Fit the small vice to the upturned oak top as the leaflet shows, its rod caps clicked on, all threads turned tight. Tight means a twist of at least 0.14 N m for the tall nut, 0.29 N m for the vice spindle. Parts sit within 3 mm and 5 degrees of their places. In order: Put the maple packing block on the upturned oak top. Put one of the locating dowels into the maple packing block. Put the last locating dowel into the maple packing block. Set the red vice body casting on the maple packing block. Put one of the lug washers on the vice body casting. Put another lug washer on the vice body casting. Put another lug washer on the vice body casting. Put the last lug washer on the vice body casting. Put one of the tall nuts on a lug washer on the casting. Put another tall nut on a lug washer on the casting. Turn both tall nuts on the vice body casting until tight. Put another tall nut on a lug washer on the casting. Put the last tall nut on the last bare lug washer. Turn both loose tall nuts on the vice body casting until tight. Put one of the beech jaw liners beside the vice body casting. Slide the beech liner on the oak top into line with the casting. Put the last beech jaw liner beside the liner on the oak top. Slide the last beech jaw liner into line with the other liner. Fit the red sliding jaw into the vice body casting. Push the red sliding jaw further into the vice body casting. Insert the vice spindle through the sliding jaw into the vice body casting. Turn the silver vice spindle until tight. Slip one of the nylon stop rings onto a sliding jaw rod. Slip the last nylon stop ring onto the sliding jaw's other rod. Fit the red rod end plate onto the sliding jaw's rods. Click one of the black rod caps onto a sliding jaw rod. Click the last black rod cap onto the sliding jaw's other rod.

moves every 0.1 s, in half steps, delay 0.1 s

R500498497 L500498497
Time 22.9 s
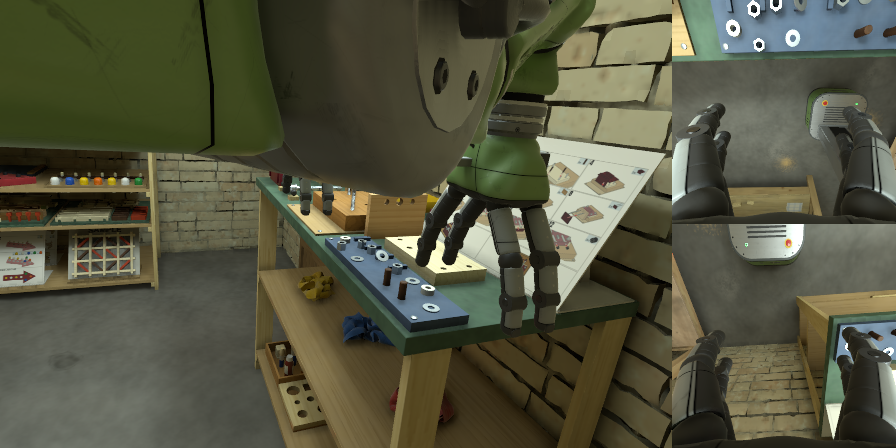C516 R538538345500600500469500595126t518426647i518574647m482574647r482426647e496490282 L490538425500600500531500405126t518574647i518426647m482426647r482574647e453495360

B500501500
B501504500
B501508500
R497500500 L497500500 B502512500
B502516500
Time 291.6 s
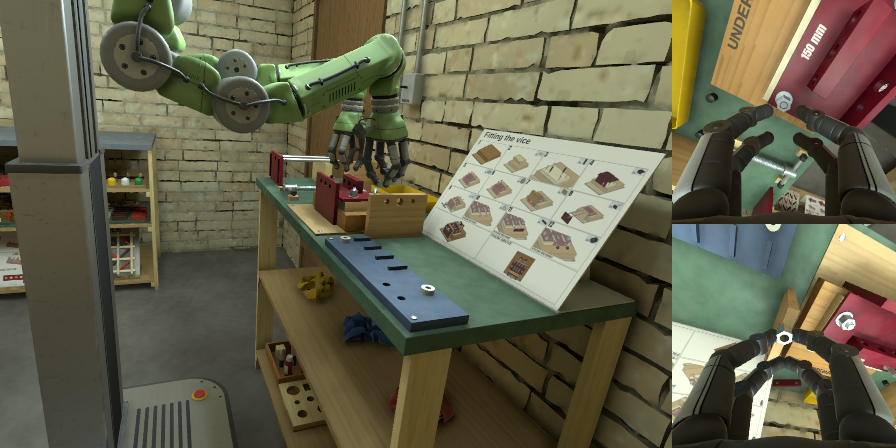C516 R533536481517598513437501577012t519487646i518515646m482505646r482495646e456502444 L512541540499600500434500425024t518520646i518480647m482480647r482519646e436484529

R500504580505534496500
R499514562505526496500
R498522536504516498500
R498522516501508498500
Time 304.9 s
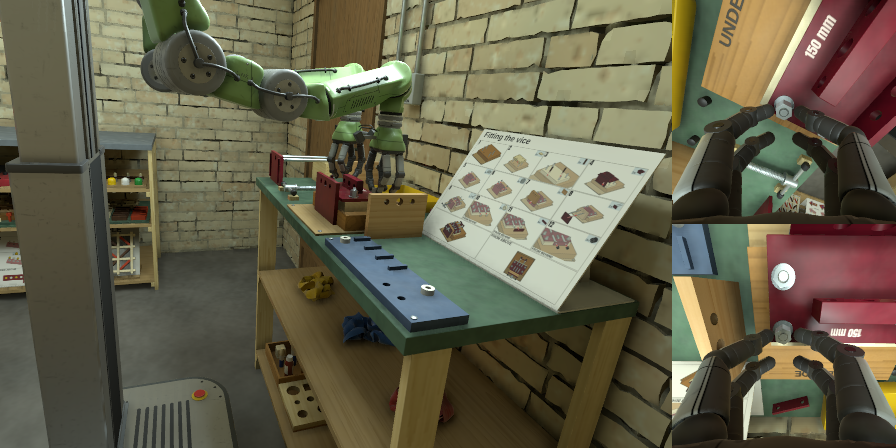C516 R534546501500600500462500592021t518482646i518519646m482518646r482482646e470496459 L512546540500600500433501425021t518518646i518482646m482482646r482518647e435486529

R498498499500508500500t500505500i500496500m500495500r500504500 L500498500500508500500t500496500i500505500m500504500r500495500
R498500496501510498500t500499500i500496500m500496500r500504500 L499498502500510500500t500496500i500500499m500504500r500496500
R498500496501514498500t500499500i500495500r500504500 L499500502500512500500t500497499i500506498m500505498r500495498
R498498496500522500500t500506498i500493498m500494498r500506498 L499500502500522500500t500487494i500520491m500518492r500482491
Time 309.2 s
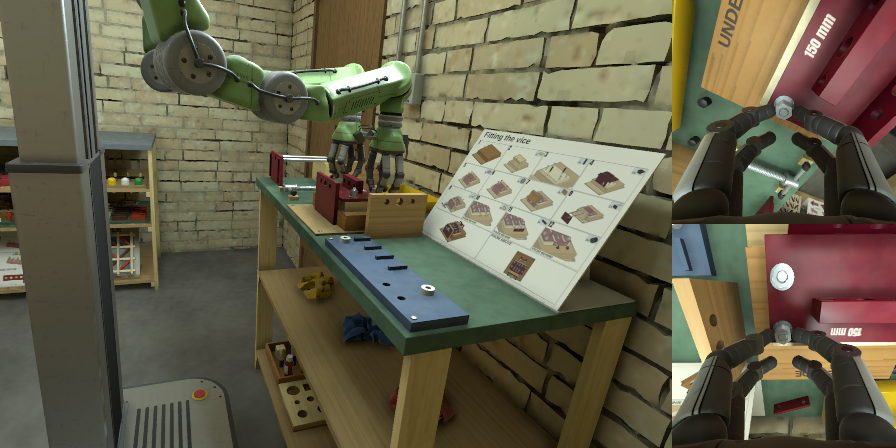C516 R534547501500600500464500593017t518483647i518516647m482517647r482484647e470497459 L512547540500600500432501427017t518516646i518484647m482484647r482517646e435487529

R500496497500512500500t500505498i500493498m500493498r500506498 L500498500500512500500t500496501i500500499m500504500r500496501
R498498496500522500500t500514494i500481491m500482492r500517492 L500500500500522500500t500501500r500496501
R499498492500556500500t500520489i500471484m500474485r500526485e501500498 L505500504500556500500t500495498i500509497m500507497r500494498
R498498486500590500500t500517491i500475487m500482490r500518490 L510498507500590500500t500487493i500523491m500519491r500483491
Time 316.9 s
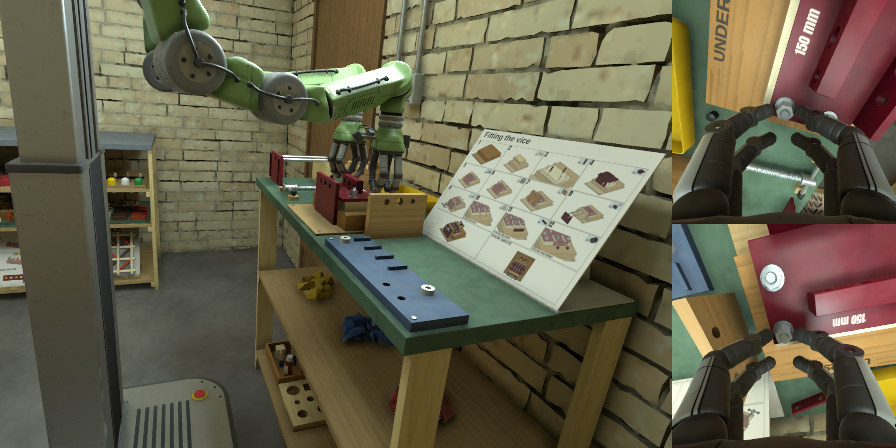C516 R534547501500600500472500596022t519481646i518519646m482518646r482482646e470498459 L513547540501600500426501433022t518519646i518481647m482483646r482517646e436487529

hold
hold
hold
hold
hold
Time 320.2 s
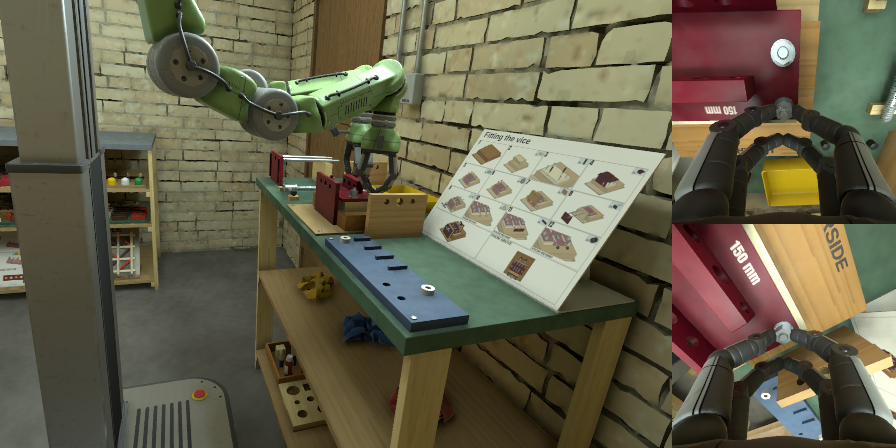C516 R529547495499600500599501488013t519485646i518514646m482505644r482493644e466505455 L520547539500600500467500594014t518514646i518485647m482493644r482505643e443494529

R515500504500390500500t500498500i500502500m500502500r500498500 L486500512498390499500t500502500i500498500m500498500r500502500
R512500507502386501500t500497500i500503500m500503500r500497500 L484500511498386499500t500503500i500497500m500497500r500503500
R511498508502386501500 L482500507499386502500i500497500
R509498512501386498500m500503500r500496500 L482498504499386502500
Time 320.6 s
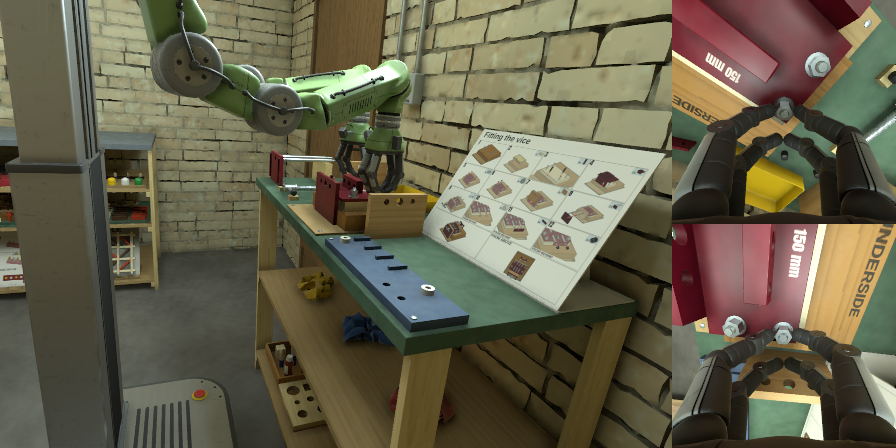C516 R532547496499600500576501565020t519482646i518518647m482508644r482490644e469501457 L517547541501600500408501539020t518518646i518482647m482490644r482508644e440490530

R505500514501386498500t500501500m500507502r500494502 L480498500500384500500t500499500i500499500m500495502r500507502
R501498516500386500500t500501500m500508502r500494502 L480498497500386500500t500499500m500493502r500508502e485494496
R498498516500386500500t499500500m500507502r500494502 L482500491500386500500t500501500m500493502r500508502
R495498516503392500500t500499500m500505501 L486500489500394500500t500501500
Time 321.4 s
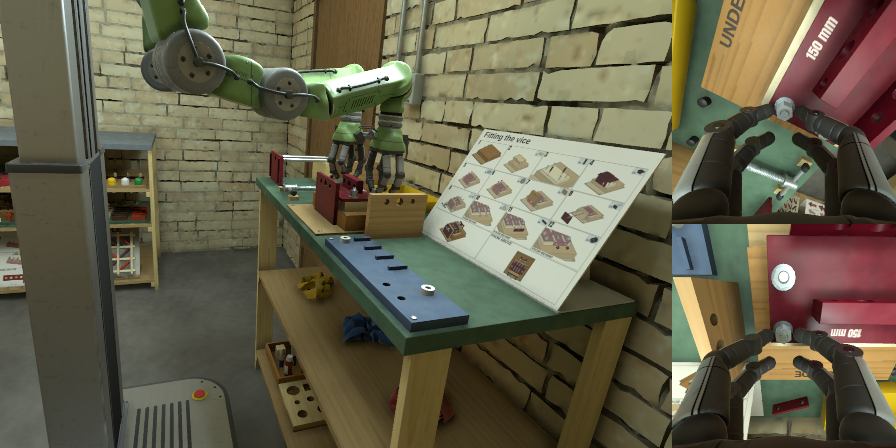C516 R534547501499600500462500592022t519481646i518519647m482519647r482481646e470496459 L512547540501600500434501425023t518519646i518481647m482481647r482518646e435487529

hold
Rt500502500i500497500m500497500r500503500 L497500500500502500500t500498500i500503500m500503500r500498500
R497498498500504500500t500505500i500495500m500495500r500505500 L497500500500504500500t500495500i500505500m500505500r500496500
R497498498500508500500i500495500 L498498499500506500500i500505500m500505500
R498500499500510500500t500505500i500495500m500495500r500505500 L500498500500510500500t500495500i500505500m500505500r500496500
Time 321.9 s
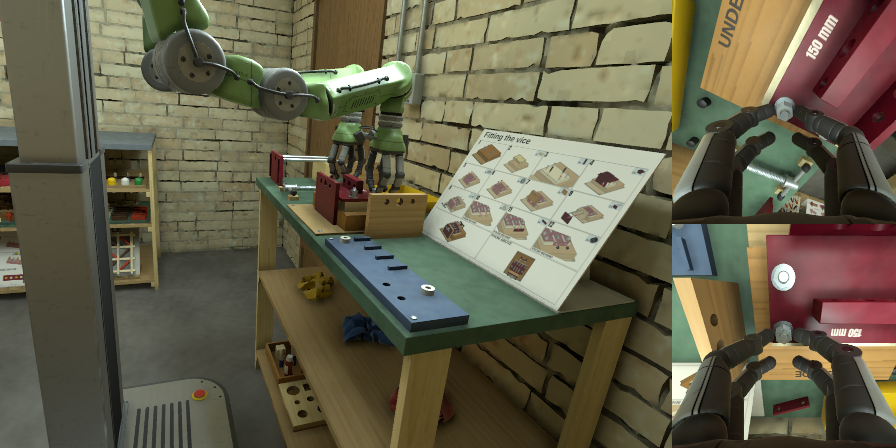C516 R534547501499600500463500593018t519483646i518517647m482517647r482483647e470496459 L512547540500600500433500426019t518517646i518483647m482483647r482517646e435487529

R500500497500512500500t500504499i500494498m500494498r500506498 L500498500500514500500t500501500i500501500m500504500r500496500
R499498494501522498500t500513494i500480491m500482492r500518492 L500498503500522500500t500495498i500508497m500506497r500494498
R500498490500556497500t500521489i500469483m500472484r500528484 L506498505500554500500t500486494i500521490m500518491r500482492
R498498486498590499500i500470483m500477486r500523486 L511498506500590500500t500478489i500531483m500527484r500473485
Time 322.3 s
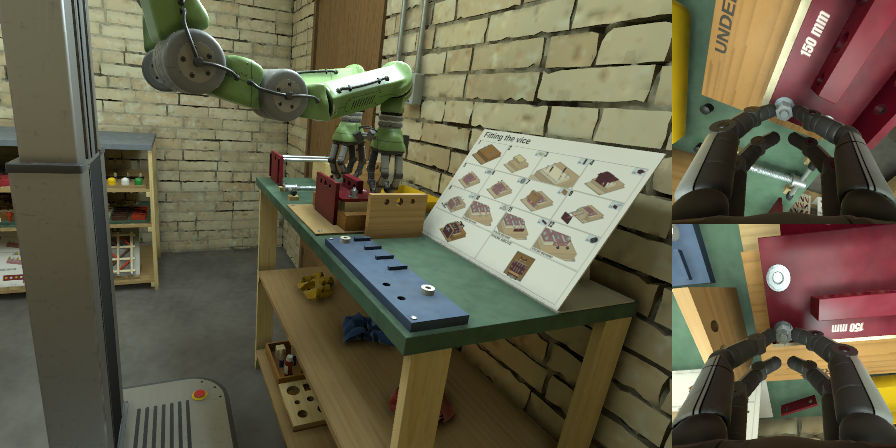C516 R534547501499600500473499596013t519486647i518514647m482508645r482491645e470496459 L513547540500600500425500434015t518516647i518485647m482489646r482512646e436487529

R498498483500606500500i500470484m500480489r500520489 L512498504501608498500t500478489m500523487
R495498484500610500500t500519491i500472485m500481490r500518490 L514496501501610498500t500479490m500520489r500480489
R489498484500610500500m500482490 L514496498500610500500i500529486m500519490r500481490
R488498486500610500500 L514496495500610500500t500481491i500528485
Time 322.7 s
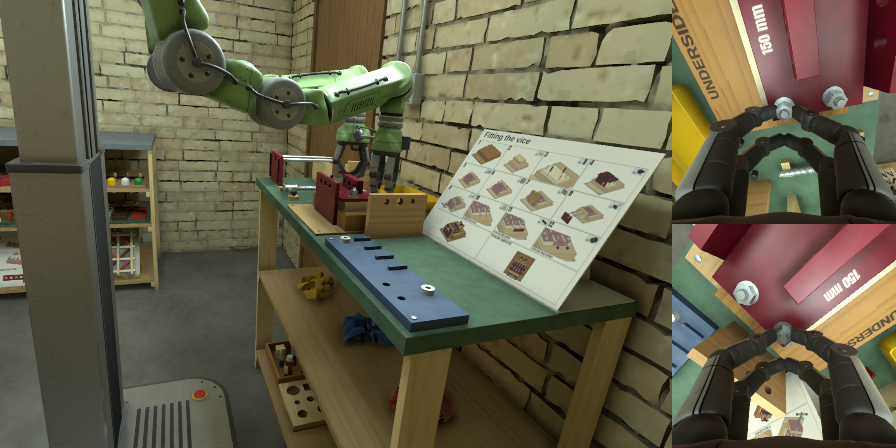C516 R534547498500600500543500590011t519486646i518513646m482505643r482495643e470500457 L516547542500600500400500499011t518514646i518486646m482496643r482506643e439489530

R486498489500610500500e498510496 L513496492500610500500i500528486m500518490r500482490e518518499
R484496491500610500500i500473487m500482491r500518491e495514496 L511496488500608500500i500527486m500517491e513512500
R482496494500608500500 L508496486500608500500t500482492r500483491
R482498497500602500500t500518492m500483491r500517491 L505496486500602500500
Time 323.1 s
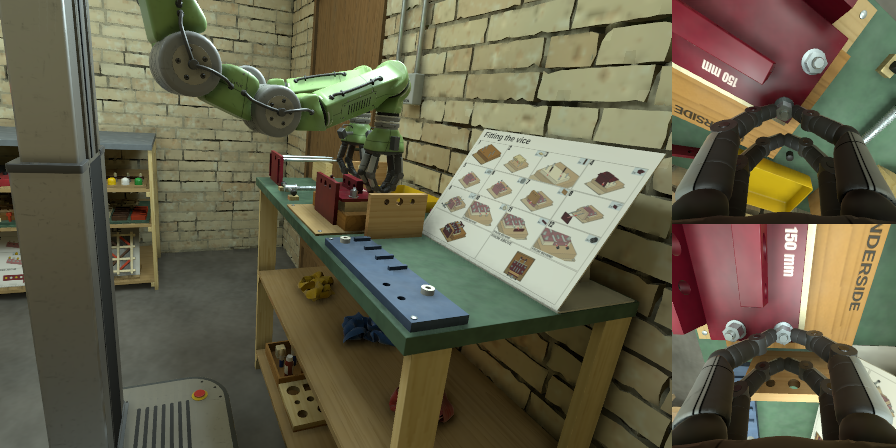C516 R531547495500600500598500522011t519486646i518513646m482505643r482495643e467506456 L519547540500600500437500578012t518513646i518486646m482496643r482506643e443492529

R488498499500564500500i500474487 L502496491500566500500t500483492i500526487m500516491r500484491
R494496498499524502500m500484491r500516491 Lm500515492r500484492
Rt500517493i500475488r500516492 Li500525488r500485492
R498498499500500500500i500476488m500485492r500515492
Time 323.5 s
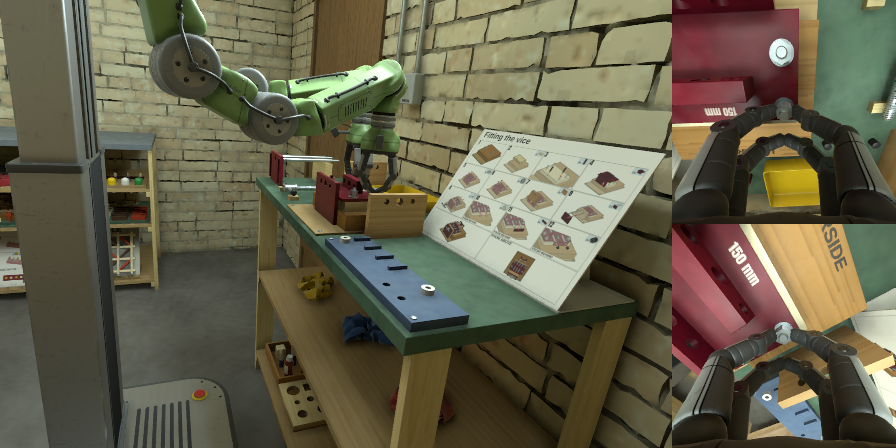C516 R529547495500600500599500483011t519486646i518513646m482505643r482495643e467507456 L520547538500600500471500596012t518514646i518486646m482496643r482506643e443493529

L497496500500500500500t500484493m500514493
Rt500516493i500477489m500486493r500514493
Rt500512495i500483493m500490495r500510495 Lt500488495i500519492m500511495r500489495
R498496499500496500500t500504499i500494498m500496499r500504499 L497496500500496500500t500496499i500507498m500504499r500496499
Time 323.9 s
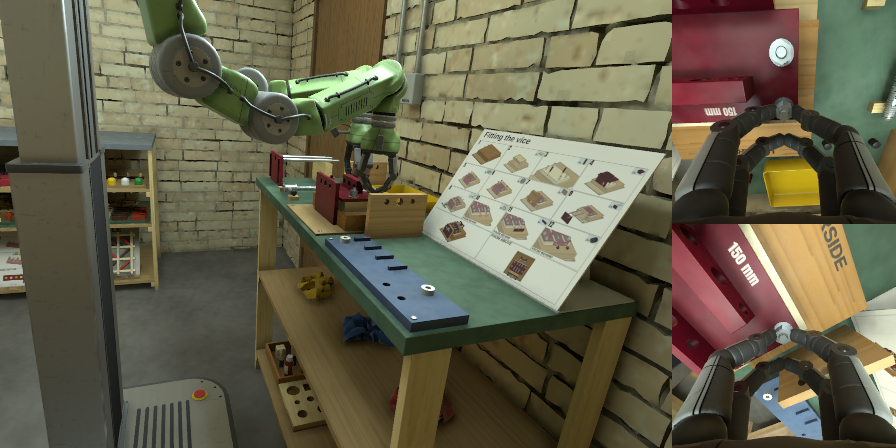C516 R529547495499600500599501483011t519486647i518513646m482505643r482494643e467507456 L520547538500600500471500596012t518513646i518486647m482495643r482506643e443493529

R498496499500486500500t500499500i500501500m500501500r500499500 L496496502500486500500t500501500i500499500m500499500r500501500
R506498499500448500500t500499500m500501500r500499500 L492496507500448500500t500501500i500499500r500501500e500498503
R512498501500410500500t500498499i500501499m500502499r500498499e507488500 L490498510500410500500t500502499i500499499m500498499r500502499e496496505
R514498505501390498500t500498500i500502500m500502500r500498500 L486500512500390500500t500502499i500498499m500498499r500502499
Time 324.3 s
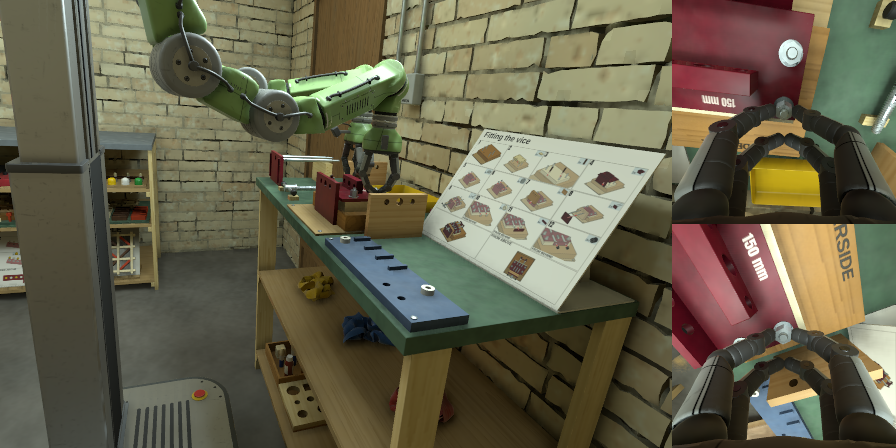C516 R530547495499600500600501509016t519484647i518515647m482507644r482493644e467506456 L519547539500600500448500585016t518515647i518484647m482494644r482508644e443493529

R512500507501386498500t500496500i500503500m500504500r500496500 L484502511500386500500t500503500i500496500m500497500r500503500
R511500508500386500500t500496500i500503500m500503500r500497500 L482500507500386500500t500503500
R509498512500386500500t500498500m500504501r500496501 L480498503498386499500t500502500i500498500m500497501r500503501
R506496515500384500500t500501500m500506502r500494502 L480498500498386499500t500501500m500493502r500506502
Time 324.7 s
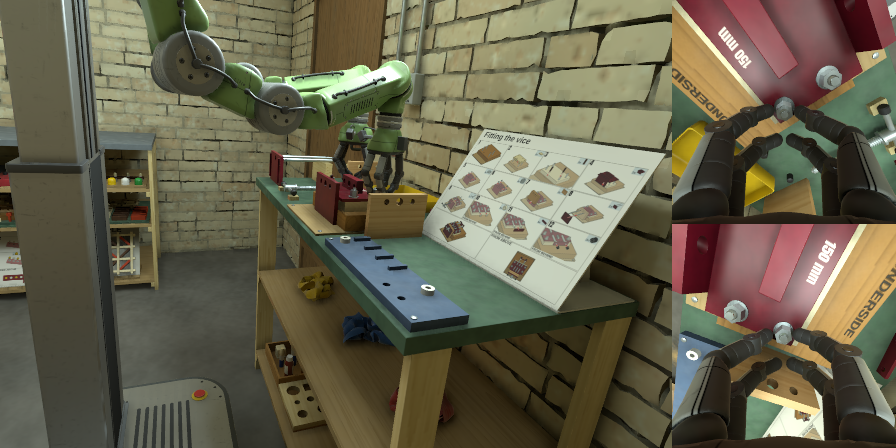C516 R533547497499600500560501580023t519480647i518519647m482510644r482489644e469503457 L517547541500600500402500519023t518519646i518481647m482491643r482511644e440490530

R502498517500386500500t500501500m500507502r500494502 L481498496500386500500m500492502r500506502
R498498516503386500500m500506502r500494502 L482500491500386500500m500493502r500506502
R495500514502394501500m500504501e500492503 L484500491500394500500i500501500m500495502r500504501e490492497
R496498509500432500500r500497501 L490500493499432502500
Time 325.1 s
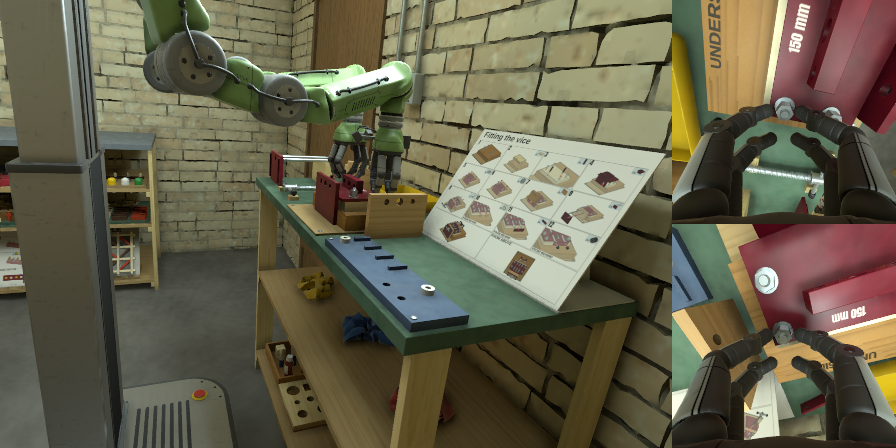C516 R534547501499600500473500596023t519481647i518519647m482517646r482483646e470498459 L513547540501600500426501433024t518519646i518480647m482483646r482517646e435487529

Re500482500 L495498496499474502500m500498501
Rm500501500e498482499 L496498499500496500500e504500501
L497498500r500501500
R498498499501500498500
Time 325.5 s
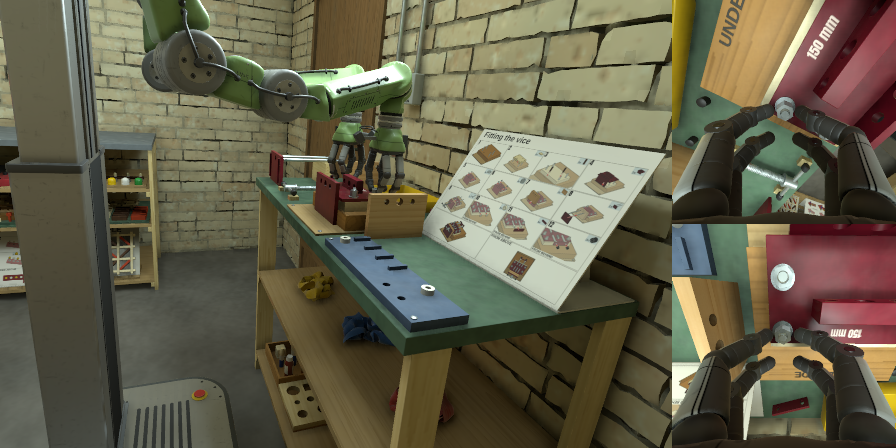C516 R534547501499600500462500593023t519481647i518519647m482518646r482481647e470496459 L512547540500600500434500425023t518519646i518481647m482481647r482518646e435487529

hold
hold
R498498499500502500500t500503500i500497500m500498500r500503500 L498498499500502500500t500498500i500503500m500503500r500498500
R500498497500504500500t500505500i500494500m500496500r500505500 L498498499500504500500t500496500i500505500m500505500r500496500
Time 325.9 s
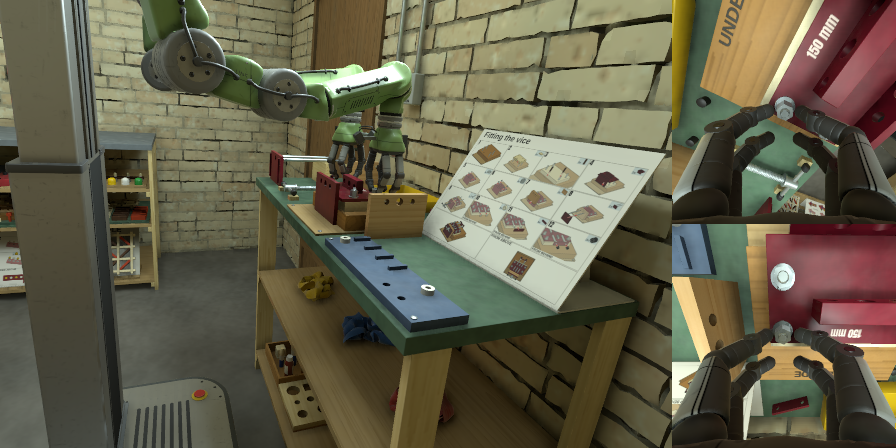C516 R534547501500600500462500593022t519481647i518519647m482519646r482481647e470496459 L512547540500600500433500425022t518519646i518481647m482482647r482519646e435487529

R498498496500508500500t500505500 L498498499500506500500t500496500i500505500m500505500
R497498498500510500500t500505500i500494500m500496500r500505500 L500498500500510500500t500496500i500505500m500505500r500496500
R497498498500512500500t500501500i500499500m500496500r500504500 L500498500500514500500t500496500i500501500m500504500r500496500
R498498496500522500500t500502499i500497499m500499500r500501500 L502498501500522500500t500501500r500496500
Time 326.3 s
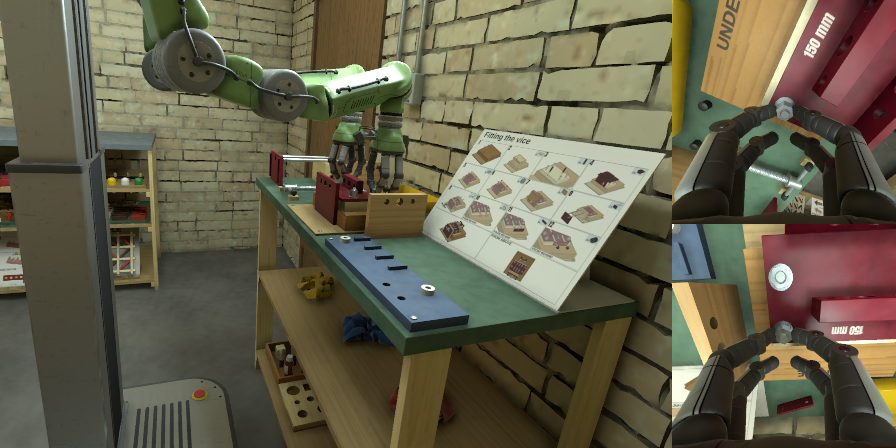C516 R534547501500600500469500595015t519485647i518515648m482514646r482487647e470496459 L512547540500600500428500430015t518516647i518485647m482487647r482514646e436487529

R500500490500556500500t500511495i500485493m500488495r500513494 L505500504500554500500t500495498i500509497m500507497r500494498
R499500484500590500500t500519491i500474487m500478489r500523488 L510500507501590498500t500486493i500523489m500519490r500482491
R498498483500606500500t500521490i500471485m500476487r500524486 L512498507501606498500t500478489i500533482m500528483r500473484
R493498482500610500500i500472486m500482491r500517491 L513498502500610500500i500531483m500522487r500478487
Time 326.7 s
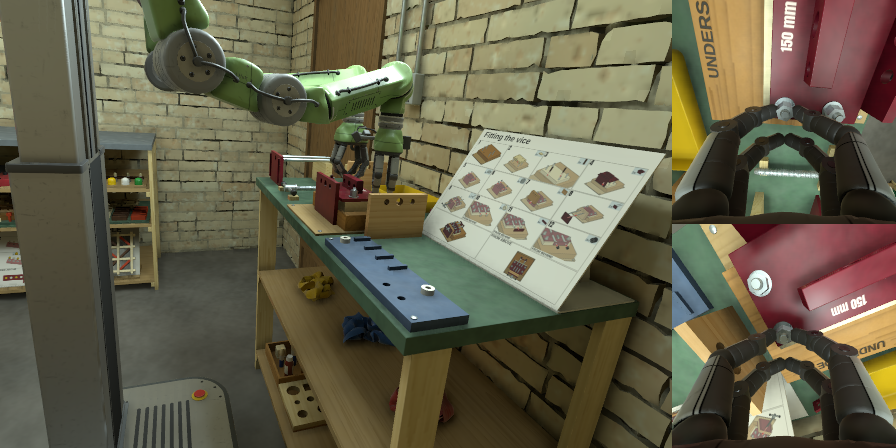C516 R534547499500600500515500599012t519486646i518514646m482506643r482495643e470498458 L514547541500600500405500469013t518515646i518486646m482495643r482507643e437488530

R489496484500608500500t500519492i500473487m500484492 L514496498500610500500
R488496486500610500500t500518492i500474487r500515492 L514496495500610500500
R486496489499610502500m500485492e501510498 L512496494501610498500m500521488e518518499
R483498492499610502500t500517492i500476488m500486493r500514493 L510496490501610498500
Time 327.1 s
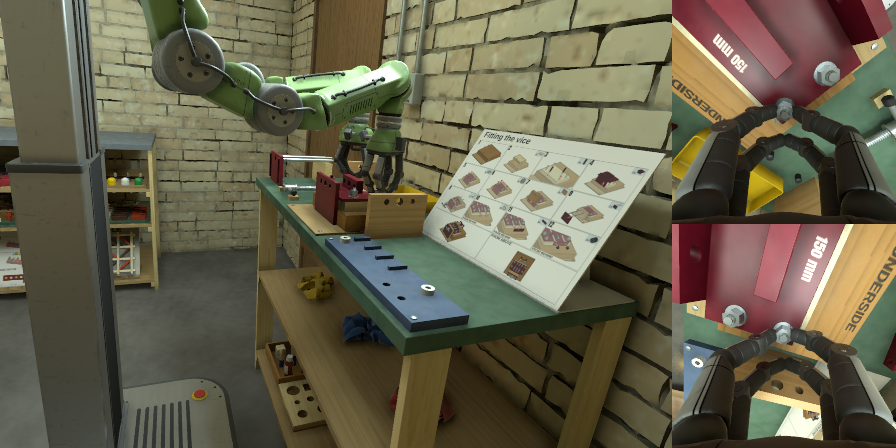C516 R532547496500600501581500558011t519486647i518513646m482506643r482496643e469503456 L518547541500600500412500547012t518514646i518487646m482496643r482506643e441490530

R482496494498610499500i500477489m500487493r500513493 L507496488500610500500
R482496497498602499500t500516493m500487494r500512494 L507496488500602500500
R488496499500564500500i500478490m500488494 L502496491500564500500
R493496500500524500500 L497496498500524500500
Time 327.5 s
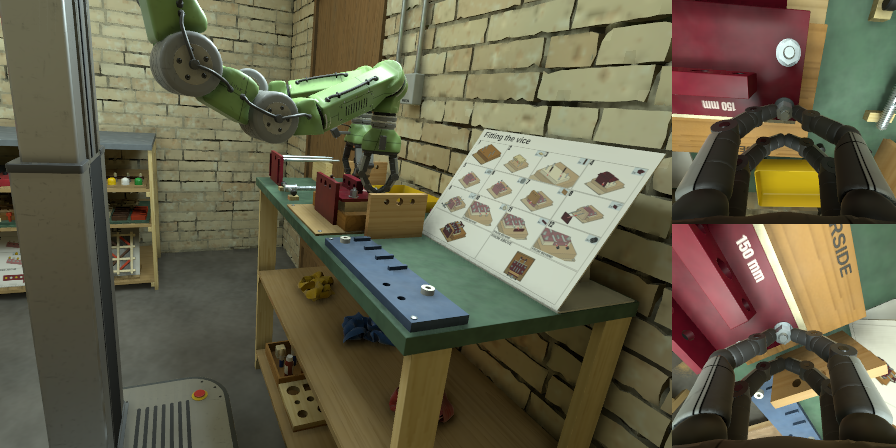C516 R529547495500600500599500488011t519486647i518513647m482506643r482495643e467507456 L520548538500600500467500594012t518514646i518487646m482496643r482506643e443494529

R497498500500504500500 L497496500
L497496500500500500500
R498496499t500515493i500479490m500489494r500511494
Rt500511495i500484493m500491496r500508496 Lt500485494i500524489m500515492r500484492
R498496499500496500500t500504499i500494498m500497499r500503499 L496496502500496500500t500495498i500508497m500505498r500494498
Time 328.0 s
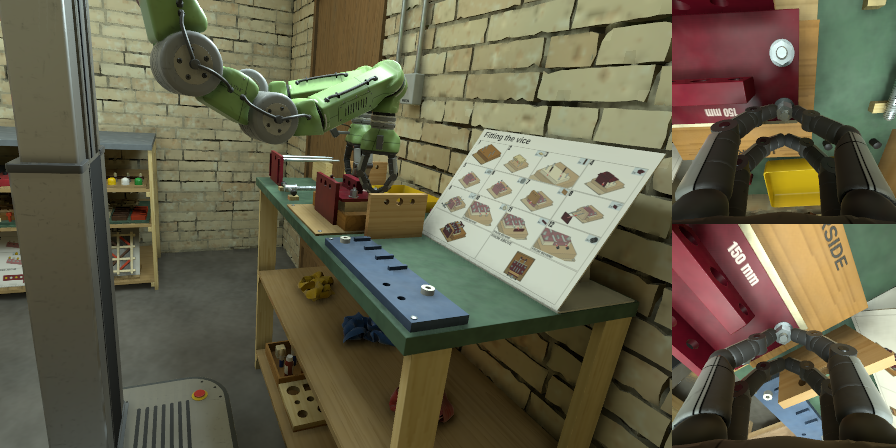C516 R529547495500600500599500483012t519486647i518514647m482506643r482495643e467507456 L520548538500600500472500596012t518514646i518487646m482496643r482506643e443494529

R500496500500486500500t500499500i500501500m500501500r500499500 L496494502500484500500t500501500i500499500m500499500r500501500
R506496499500448500500t500499500i500501500m500501500r500499500 L494496508500448500500t500501500m500499500r500501500
R512498501500408500500t500499500i500502500m500502500r500498500 L490498513500410500500t500502500i500499500m500499500r500502500
R512500504502390501500t500498500i500502500m500502500r500498500 L486500512500390500500t500502500i500499500m500498500r500502500
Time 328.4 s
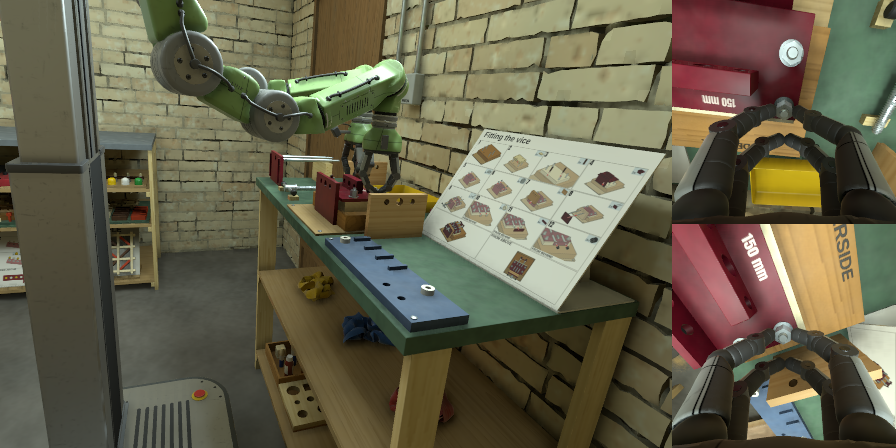C516 R531547495500600499598501520016t519484647i518516647m482508644r482493644e468505456 L519547540501600500439500579016t518516646i518484647m482494644r482509644e442492530

R512500507502388501500t500496500i500504500m500504500r500496500 L483500510500386500500t500503500i500498500
R511498508501386498500t500496499i500503499m500503500r500497500e511488506 L482500507500384500500i500499499e488492503
R509498512501386498500t500498499m500503500r500497500e505498504 L481500506500386500500i500499499e489494502
R506498515500386500500m500505502r500494502 L480500500500386500500t500499500i500498500m500495501r500504501
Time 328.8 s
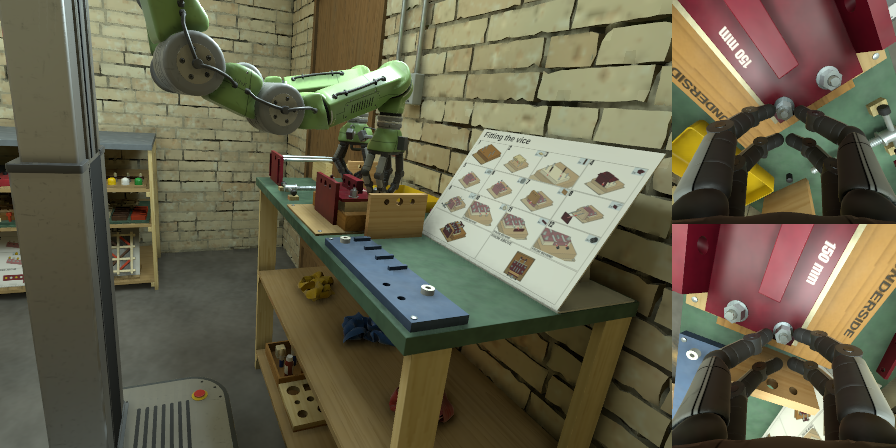C516 R533547497500600500560500580023t519480647i518519647m482511644r482490644e469503457 L516547542500600500402500518020t518519646i518483647m482493644r482510644e440490530

R502498517500386500500t500501500m500506502r500493502 L481498496498386499500t500499500m500491502r500506502
R498498516500384500500r500493502 L482498491498386499500t500500501i500499500m500491502r500507502
R495500514502392501500m500504501 L483500490499394502500m500493502r500506502
R496498509500432500500r500497501 L489500492499432502500
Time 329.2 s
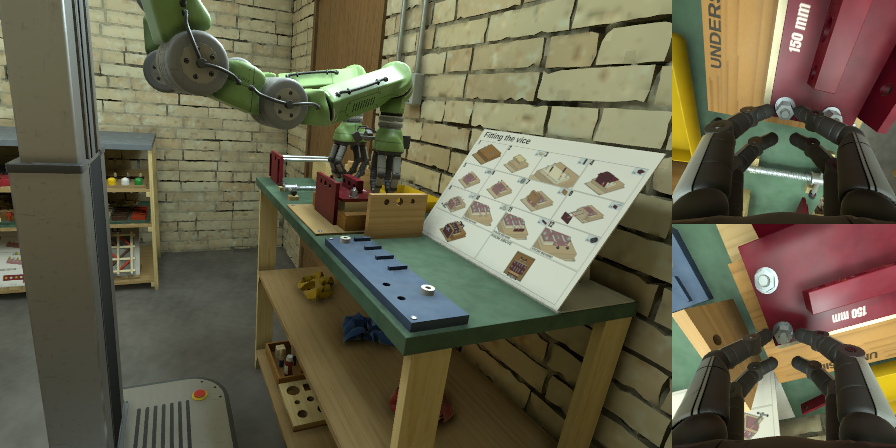C516 R534547501499600500473500596023t519481646i518520646m482517646r482483646e471499459 L512547540500600500426500433022t518519647i518481647m482484646r482517646e436487529

R498498503501474498500m500502501r500498501 L495498496500474500500m500497501
hold
Ri500499500 Lr500501500
hold
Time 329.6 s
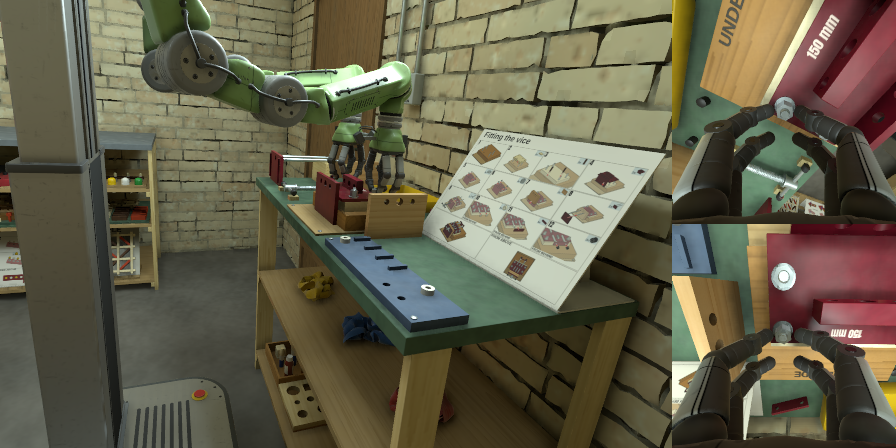C516 R534547501500600500462500592023t519481646i518519646m482519647r482481646e470499459 L512547540500600500434500425022t518519647i518481646m482481646r482519646e435486529

hold
Re503474500
Re503474500
hold
Rt500502500i500498500m500497500r500502500 Lt500496499i500502500m500502500r500498500
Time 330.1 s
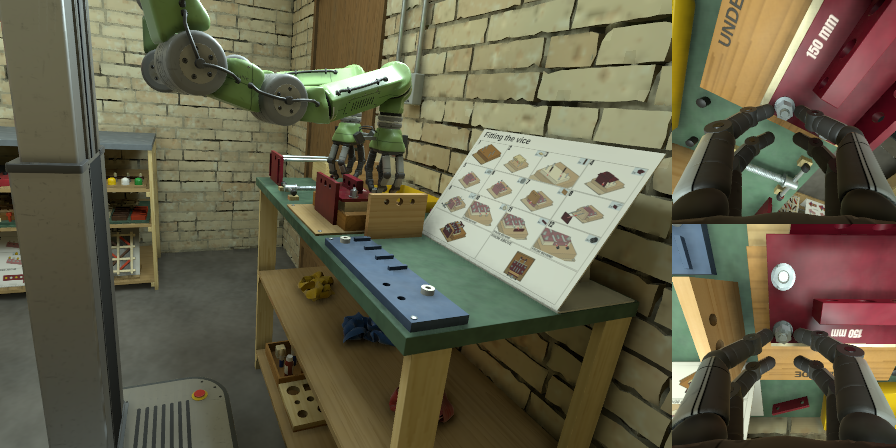C516 R534547501500600500462500592022t519481646i518519646m482519647r482481646e470498459 L512547540500600500434500425022t518519647i518481646m482481646r482519646e435486529

R498500499500502500500t500505500i500496500m500495500r500505500 Lt500494499i500505500m500505500r500496500
R498502499500504500500m500495500 L498498499500504500500t500494500r500496500
R497500498500506500500t500505500i500496500m500495500r500505500 L500498500500506500500t501500500i500505500m500505500r500496500
R497498498500510500500t500499500i500496500m500495500r500504500 L500498500500508500500i500500499m500504500r500495500
R500498497500514500500t500501500i500499500m500498500r500501500 L500500500500514500500t500497499i500502499m500501500r500499500
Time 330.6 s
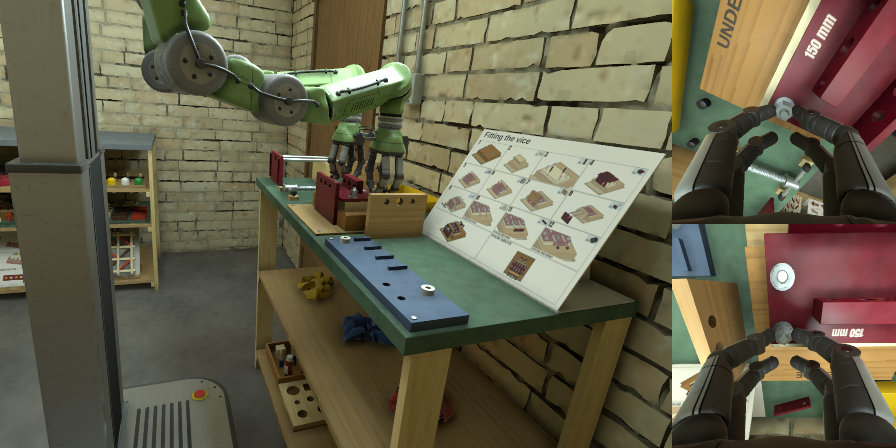C516 R534547501500600500464500593015t519484647i518516646m482514647r482486647e470498459 L512547540500600500432500427015t518515647i518484647m482486647r482515646e435486529

R501500496500524500500t500510495i500486494m500487494r500513494 L502500501500524500500t500487495i500514494m500513494r500487494
R500500490500556500500t500520491i500476488m500476487r500524487 L505498504500556500500t500479491i500527487m500524487r500477487
R498498486500588500500t500522489i500471484m500473484r500527484 L510498507501588498500t500476488i500533482m500529483r500472483
R495498484498606499500i500472485m500480488r500520488e498500493 L514498505501606498500t500478489i500531483m500521488r500479488e519520504
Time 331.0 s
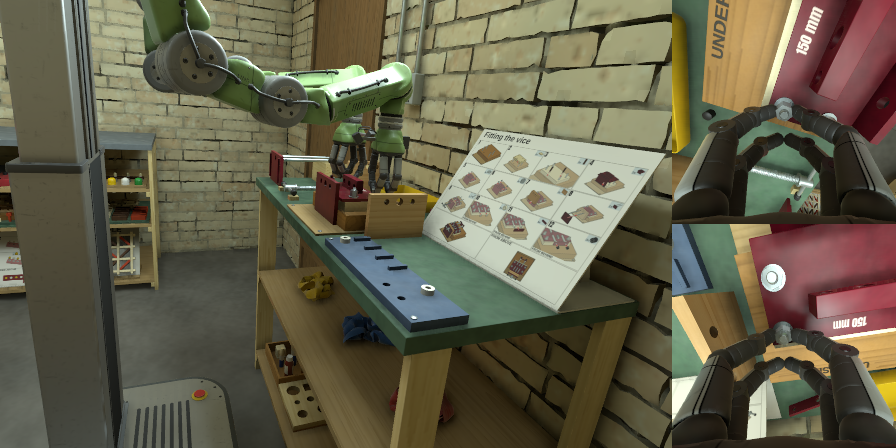C516 R534547500499600500495500600012t519486646i518514646m482505643r482494643e470500458 L513548541500600500413500451012t519513646i518486646m482495643r482506643e437488530

R493498482498610499500r500520489e493498490 L516496502500610500500t500479490i500529485m500519489r500481490
R489496484500610500500t500520491i500473486 L514496498500610500500t500480490i500527486m500517490r500482491
R488496486500610500500 L514496495501610498500t500480491i500526487m500516491r500483492
R486496489500610500500 L513498492501608498500t500481491r500484492
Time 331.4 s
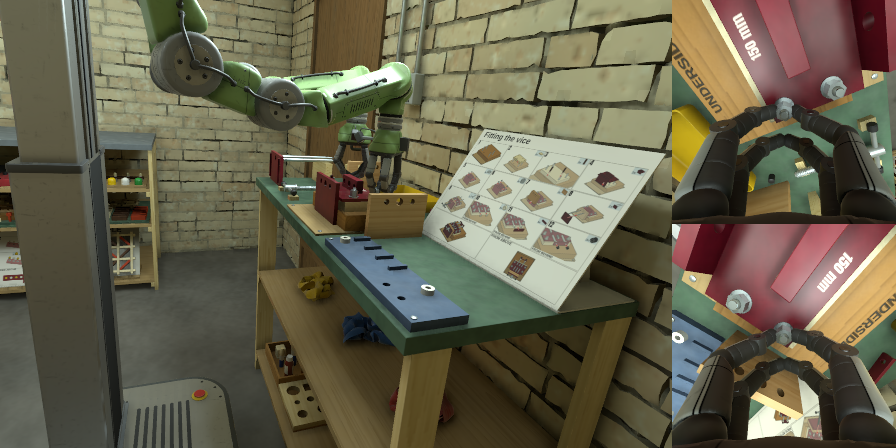C516 R533547497500600500560500580011t519487646i518514646m482505643r482495643e469501457 L516548541500600500402500519011t519513646i518486646m482496643r482506643e440491530

R483496492500608500500t500519491m500481490r500519490 L511498488500608500500t500482491i500525488m500515492r500485492
R481496496500610500500i500474487m500482490r500518490 L510496487500610500500t500482492i500524489
R482498497500602500500t500518491i500475487 L505496486500604500500m500514493r500486493
R488496499500564500500t500518492i500475488m500483491r500517491 L502496491498564499500t500483492
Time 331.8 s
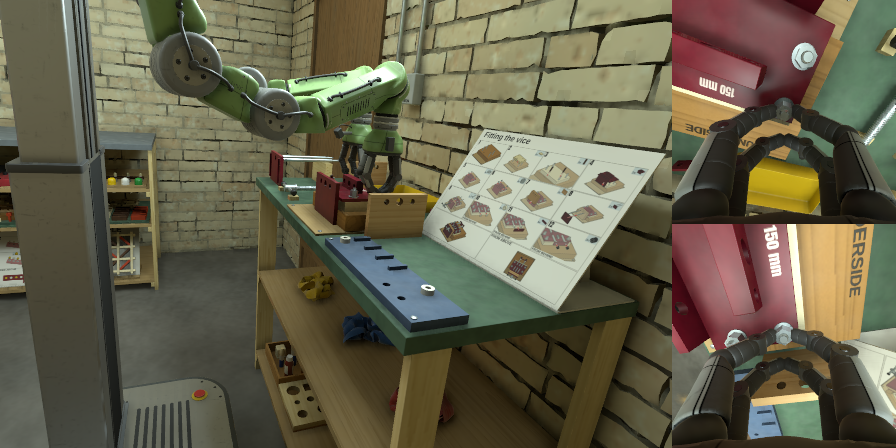C516 R530547495500600500599500512011t519486646i518514646m482505643r482495643e467506456 L519548540500600500445500584012t519513646i518486646m482495643r482506643e443493529

R494496501500526500500 L498498496498524499500i500524489m500513493
Rt500517492i500476488r500516491 L498498499500504500500i500523489r500487493
R498496499m500484491 Lt499484493i500522490r500488494
Ri500477489r500516492
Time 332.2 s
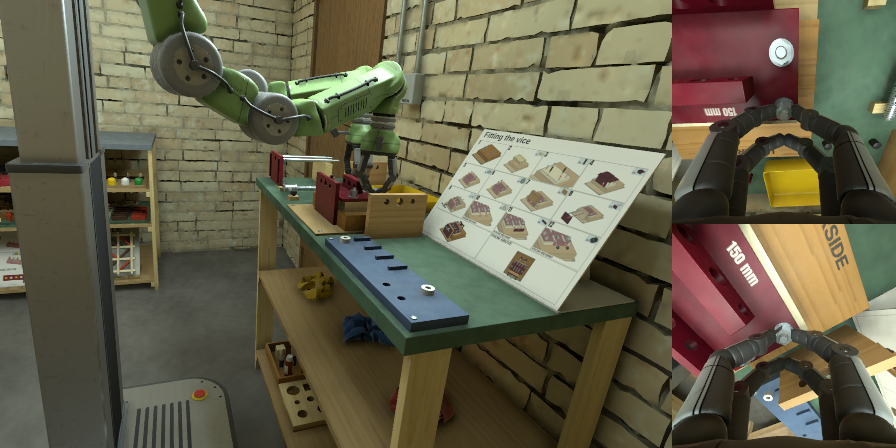C516 R529547495499600500599501483011t518486646i518514646m482505643r482495643e467507456 L520548538500600500471500596012t519513646i518486646m482495643r482506643e443494529

Rt500513494i500482492m500488494r500512494 Lt500488495i500517493m500509496r500491496
R498496499500496500500t500504498i500494498m500496498r500504498 L497496500500496500500t500496499i500506498m500503499r500497499
R500496500500484500500t500499500i500501500m500501500r500499500 L496496502500484500500t501500500i500499500m500499500r500501500
R506496499501448498500t500499500i500501500m500501500r500499500 L492496507500448500500t500501500i500499500m500499500r500501500
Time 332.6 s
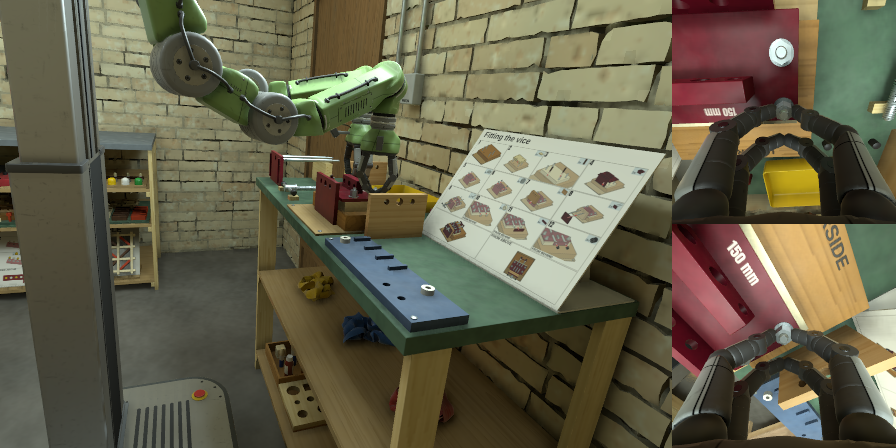C516 R529547495499600500599501484012t519486646i518514646m482506644r482494643e467507456 L520547538500600500471500596013t519514647i518485646m482495643r482506643e443494529

R512498501501410498500t500499500i500502500m500501500r500498500 L490498510500410500500t500502500i500498500m500498500r500502500
R513500502500390500500t500498500i500502500m500502500r500498500 L486500512500390500500t500502500i500498500m500498500r500502500
R512500507500386500500t500497500i500503500m500503500r500497500 L483500510500384500500t500503499i500496500m500497500r500503500
R513498510500386500500t500497500i500503500 L482500507500384500500t500503499r500503500e488494503
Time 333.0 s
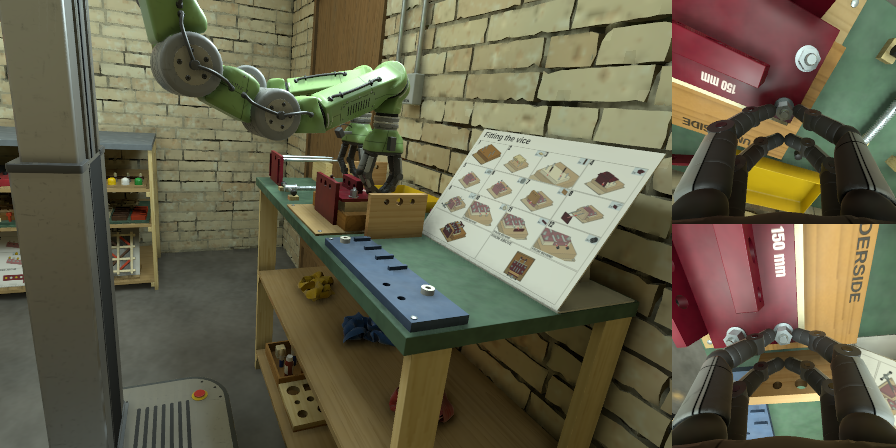C516 R531547496500600500592500539018t519483647i518517647m482508644r482492644e468505456 L518547540500600500425500566018t519517647i518483647m482493644r482509644e442491530

R509498512500384500500i500501500 L480500503500386500500t500502499i500498499m500496500r500503500
R505498514500384500500t500500499m500506501r500495501 L480500500500386500500t500501500i500500499m500493502r500505502
R501500516500386500500t500501500m500507502r500493502 L481500496500386500500i500501500m500493502r500506502
R500498517502386501500m500507502r500493502 L483498492500384500500m500493502r500506502
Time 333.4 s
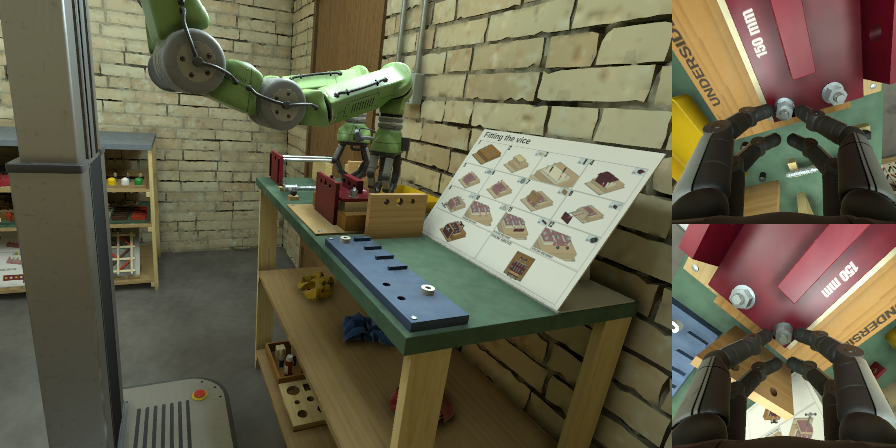C516 R534548498500600499533501595022t519481647i518519646m482511644r482489644e470500458 L515548541500600500401500488023t519519646i518480646m482488644r482512644e438490530

R496500515500394500500t500500501m500505502r500495502 L484498491500394500500
R496498509501432498500i500501500m500503501r500497501 L488498493500432500500m500497501r500503501
R496498502501474498500t500499500r500498501 L495498496498474499500
hold
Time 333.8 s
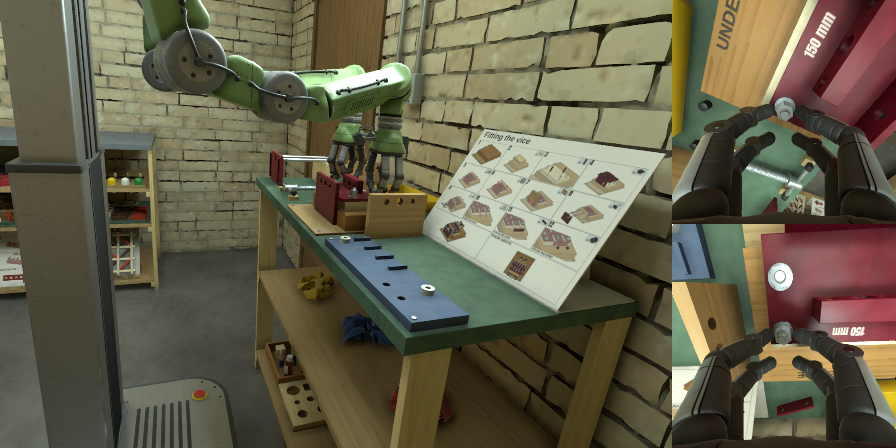C516 R534547501500600500462500593022t519481647i518519646m482518646r482482646e470497459 L512547540500600500434500425023t519519646i518481647m482482646r482518646e435486529

Rm500501500 L498500499
hold
hold
R498498499500502500500t500503500i500497500m500497500r500503500 L498498499500502500500t500497500i500503500m500502500r500498500
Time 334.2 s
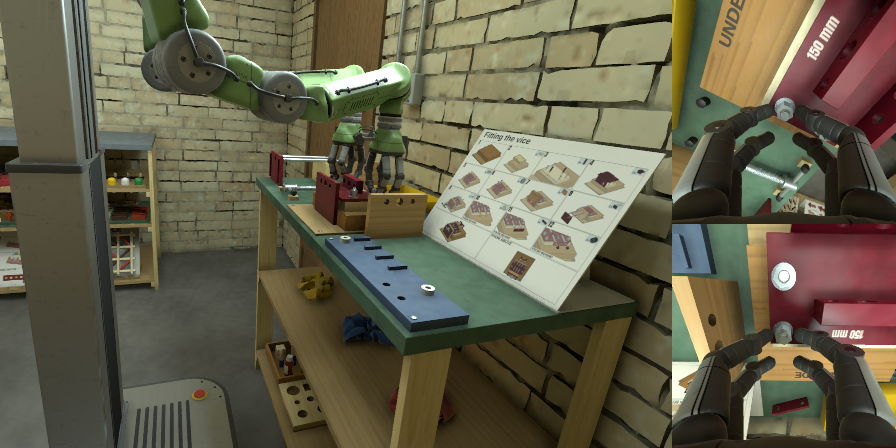C516 R534547501500600500462500592023t519480647i518520647m482519646r482481647e470497459 L512548540501600500434500425023t519519646i518481647m482481646r482519646e435487529

R498498499500504500500t500505500i500495500m500495500r500505500 L498498499500504500500t500495500i500505500m500505500r500496500
R497498498500508500500t500505500 L497498500500508500500i500505500
R497498498500510500500t500505500i500495500m500495500r500505500 L497498500500510500500t500495500i500505500m500505500r500496500
R500498497500514500500t500501500i500495500m500496500r500504500 L499498502500512500500t499500500i500501500m500504500r500496500
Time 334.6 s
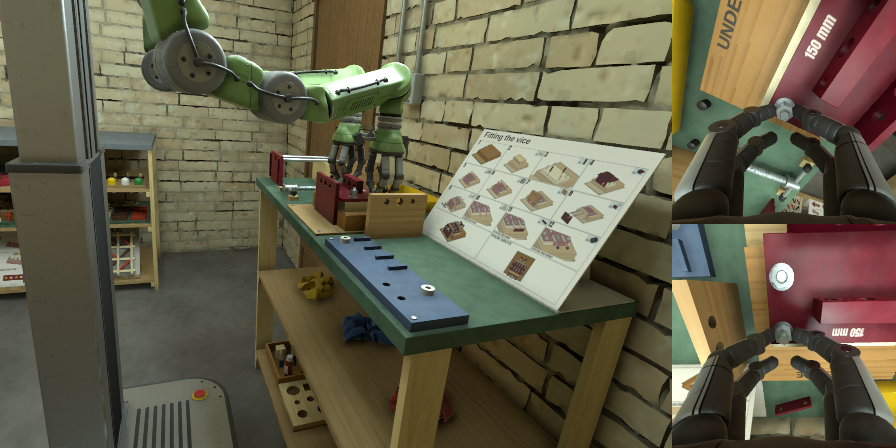C516 R534547501500600500466500594015t519484647i518516647m482514647r482486647e470497459 L512547540500600500431500428015t519515647i518484647m482486646r482515646e435487529

R499498494500524500500t500510496i500487495m500488495r500512495 L500498503500522500500t500499500i500503499m500501500r500499500
R499500492500556500500t500518491i500475487m500477488r500523488e504502498 L505500504500556500500t500490496i500516494m500513495r500488495
R498500486500588500500t500521489i500472484m500476486r500524486 L511500506501590498500t500481491i500527486m500523487r500477488
R496498482500606500500t500518491i500476487m500484491r500517491 L514498505501606498500t500478489i500531483m500526485r500474485
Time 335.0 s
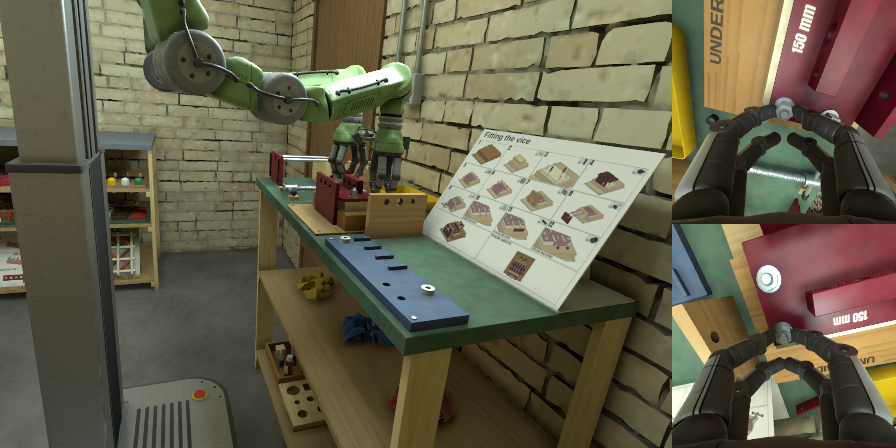C516 R534548500500600500495500600012t518486646i518513646m482506643r482495643e470498459 L513548541500600499413500451013t519514647i518486647m482493645r482509644e436487530

R493498482500610500500t500517492i500477488m500485492r500515492 L513498502500610500500t500480490i500528485m500518489r500482490
R489498484500610500500 L514496498500610500500t500480491i500527486m500517491
R487498488500610500500 L514496495501610498500t500481491r500483491
R486496489500610500500e500508497 L513496492501610498500i500527487r500483492e518518499
